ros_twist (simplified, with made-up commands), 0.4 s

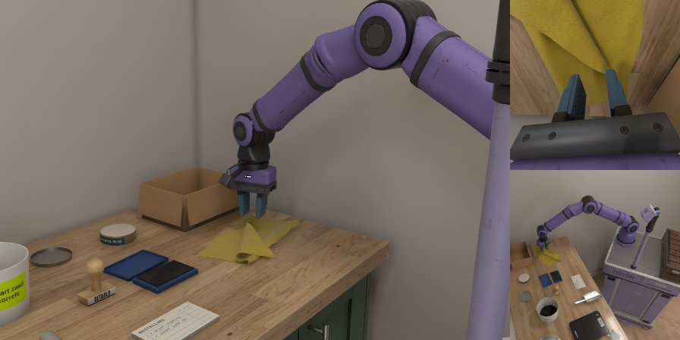R 870 359 60, 1 1 -100, 51 86 1, 30. Camera -335 513 500, 95 -13 -27, -13 -99 1

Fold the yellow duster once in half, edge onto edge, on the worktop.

twist: {linear: {x: -0.199, y: -0.055, z: -0.014}, angular: {x: 0.00, y: -0.01, z: 0.07}}
gripper: {position: 0.030}
